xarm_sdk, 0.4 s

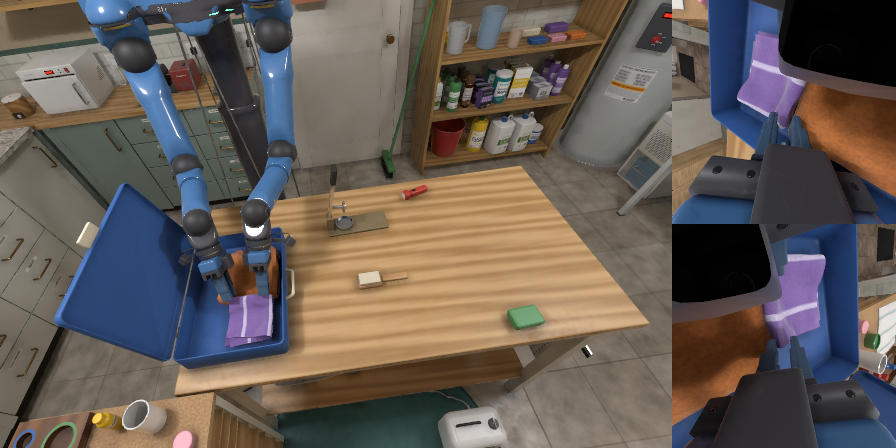R 708 -30 64, 57 14 -81, 82 -6 57, 20. L 708 73 64, 58 -11 -81, -82 -2 -58, 20. Base. Camera 1181 280 837, -66 3 -75, 15 99 -8
right.set_servo_cartesian([707.5, -29.9, 63.7, 144.8, -8.5, 91.9])
right.set_gripper_position(178)
left.set_servo_cartesian([708.4, 72.6, 64.5, -144.6, -5.7, -92.5])
left.set_gripper_position(178)
base.move(0.0, 0.0, 0.0)

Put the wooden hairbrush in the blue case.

right.set_servo_cartesian([694.3, -29.8, 85.5, 144.8, -8.5, 91.9])
right.set_gripper_position(205)
left.set_servo_cartesian([695.4, 74.0, 86.4, -144.6, -5.6, -92.5])
left.set_gripper_position(205)
base.move(0.1, -0.1, 0.0)
